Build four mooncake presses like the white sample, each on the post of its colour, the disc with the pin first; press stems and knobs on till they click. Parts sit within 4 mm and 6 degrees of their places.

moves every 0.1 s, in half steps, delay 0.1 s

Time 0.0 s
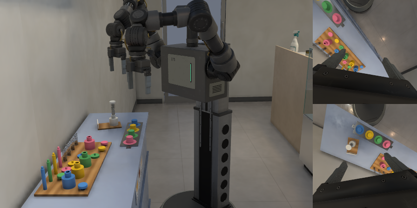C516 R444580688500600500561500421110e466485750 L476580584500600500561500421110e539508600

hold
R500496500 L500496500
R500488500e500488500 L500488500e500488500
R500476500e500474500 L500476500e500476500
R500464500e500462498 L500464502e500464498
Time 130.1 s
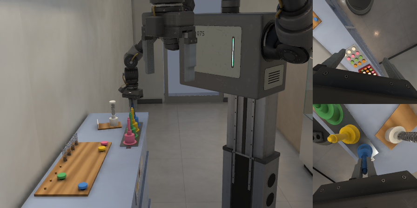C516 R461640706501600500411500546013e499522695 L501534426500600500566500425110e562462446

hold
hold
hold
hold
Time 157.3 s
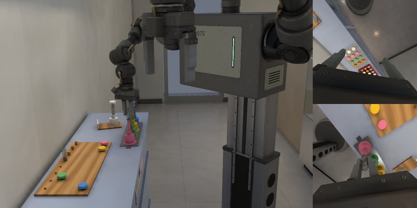C516 R459625643500600500408500538019e480523690 L501534425500600500566500425110e562462446

hold
hold
R500522500
R500544500
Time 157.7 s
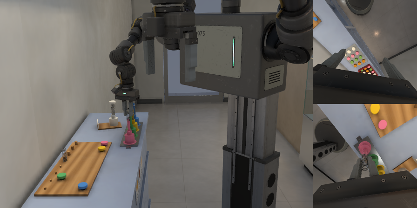C516 R459626643500600500408500538019e480523690 L501534425500600500566500425110e562462446

R500556500e475522492
R500554500
R500542502
R500524502
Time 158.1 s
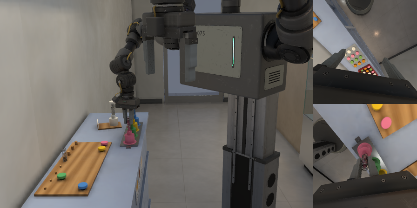C516 R459637643500600500408500538019e475527688 L501534425500600500566500425110e562462445

R500510500
hold
hold
hold
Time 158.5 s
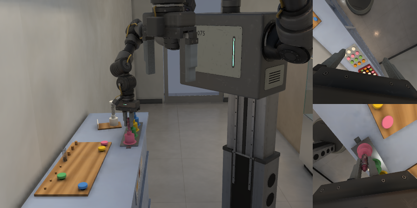C516 R459639643500600500408500538019e473528687 L501534425500600500566500425110e562462445

R500500500500500500517
hold
hold
hold
hold
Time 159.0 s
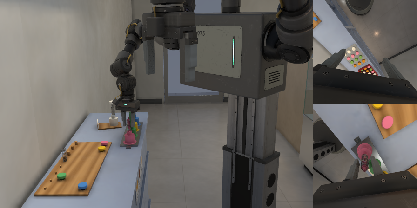C516 R459639643500600500408500538036e473528687 L501534425500600500566500425110e562462445

hold
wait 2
R500472500
R500444500
R502430501e539482517
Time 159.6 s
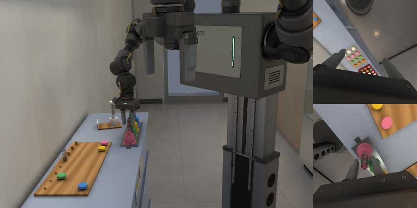C516 R458635643500600500408500538036e474527688 L501534425500600500566500425110e562462445

R497434497
R465450473
R430470449
R405498430
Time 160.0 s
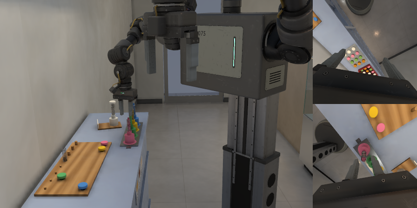C516 R454623640499600500408499538036e478524689 L502534426500600500566500425110e562462446

R396522424
R396532424
R400532425
R402530427
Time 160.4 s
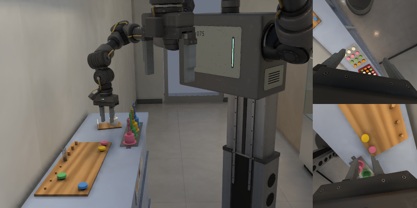C516 R433628624500600500408500538036e455528676 L500534425500600500566500425110e562462446

R402532427
R400532427e427520409
R398534426e431516401
R396532424
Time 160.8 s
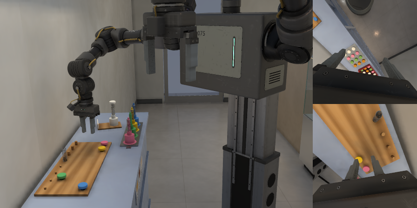C516 R412635609500600500408500538036e438534658 L501534425500600500566500425110e562462446

R403532429
R419526437
R439520453501500504500
R465510473
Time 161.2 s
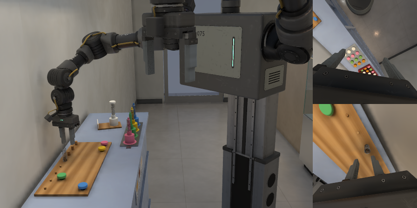C516 R393641595500600500408500538036e427538636 L501534425500600500566500425110e562462446

hold
hold
hold
R500500500
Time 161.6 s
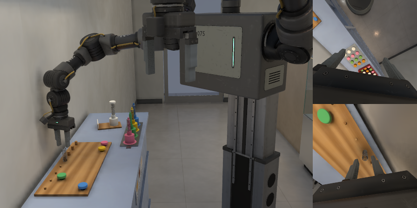C516 R391642593499600500408499538036e426539631 L501534425500600500566500425110e562462446

hold
hold
hold
R500516500
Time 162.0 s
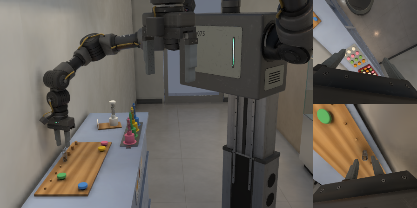C516 R390642593499600500408499538036e426539631 L501534425500600500566500425110e562462446

R500532500
R500546500
R500548500
R500542502
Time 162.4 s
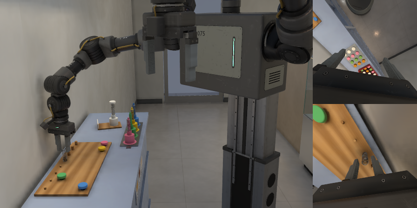C516 R390649593499600500408499538036e425543629 L501534425500600500566500425110e562462446

R500526502
R500510500
hold
hold
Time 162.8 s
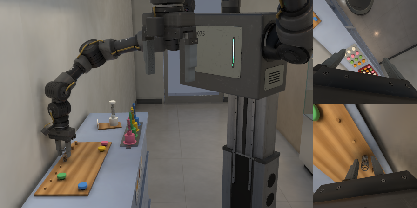C516 R390654593499600500408499538036e425546627 L501534425500600500566500425110e562462446

R500500500500500500481
hold
hold
hold
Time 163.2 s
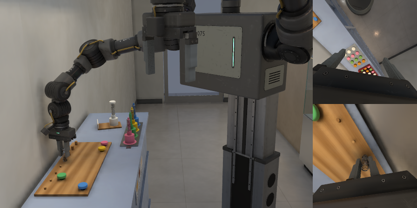C516 R390654593499600500408499538019e425546627 L501534425500600500566500425110e562462446

hold
hold
R502456500500500500494
R507418504
R530418532
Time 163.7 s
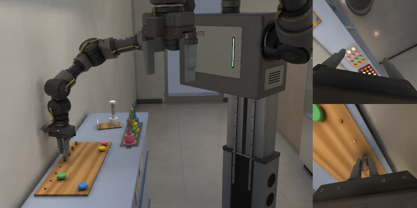C516 R390648593499600500408499538019e425545628 L501534425500600500566500425110e562462446

R560444564500500498500
R581462588
R588470592
R590472592
